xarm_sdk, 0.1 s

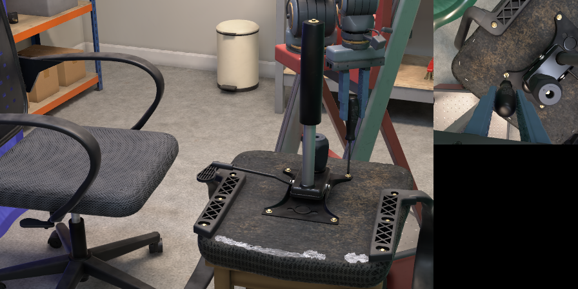R 251 478 802, 0 1 -100, 99 -10 0, 33. Camera 1140 1846 1443, -34 -85 -41, -93 38 -2
arm.set_servo_cartesian([251.2, 478.3, 802.1, -179.8, -0.7, 84.0])
arm.set_gripper_position(217)

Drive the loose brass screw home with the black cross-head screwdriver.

arm.set_servo_cartesian([251.0, 478.4, 801.0, -180.3, -0.6, 84.0])
arm.set_gripper_position(153)
